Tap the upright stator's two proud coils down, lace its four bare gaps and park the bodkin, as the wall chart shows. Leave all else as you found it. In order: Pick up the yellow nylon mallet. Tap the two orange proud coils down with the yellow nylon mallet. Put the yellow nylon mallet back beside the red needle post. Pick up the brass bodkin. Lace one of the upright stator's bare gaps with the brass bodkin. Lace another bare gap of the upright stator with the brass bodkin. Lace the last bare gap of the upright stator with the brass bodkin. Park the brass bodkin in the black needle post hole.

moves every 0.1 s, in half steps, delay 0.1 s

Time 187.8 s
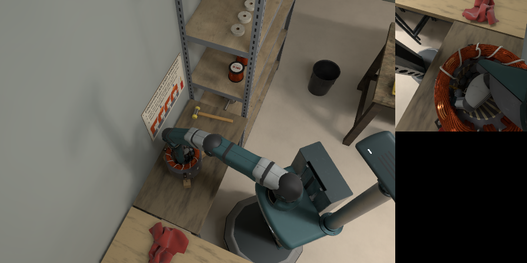C563 R468906420564571527465559427009t519528606i518561608m506543574e500801387

R474500517505494509500t499504499
R480510511505494509500t499505500
R489514504502494508500
R494510502502496506500
hold
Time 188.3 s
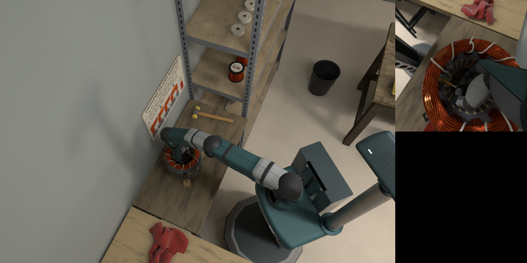C563 R462908423558575533465559427005t518532606i518561608m506543574e500803386

hold
hold
R497502499509506508500
R497504497515514514500
R499502496515516514500
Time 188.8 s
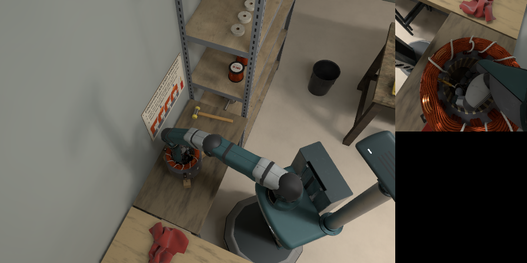C563 R462909423555576534461560430005t518533606i518561608m506543574e499801386

R503500497509514508500
R508500498503510501500
R511500496499506496500
R515500495496504493500
R517500493496504493500
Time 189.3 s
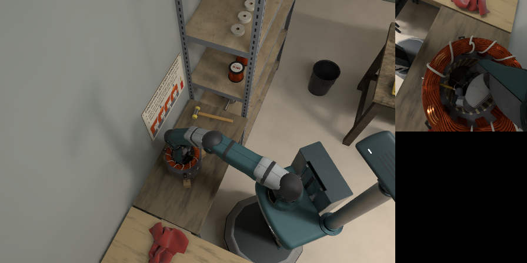C563 R463909422556576532453562437005t518533606i518561608m506543574e499793387

R515500493496504493500
R515500493496504493500
R515500493496504493500
R514500491496504493500
R509500495
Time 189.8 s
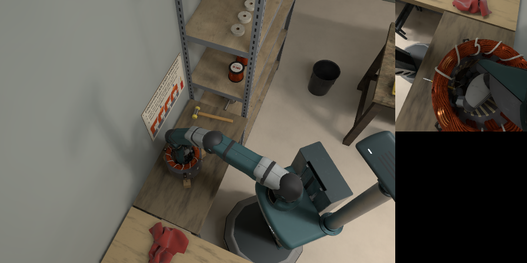C563 R468909420562573528454562437004t518533606i518561608m506543574e500795387

hold
hold
hold
R485472507t500499500i500501499
R473442513
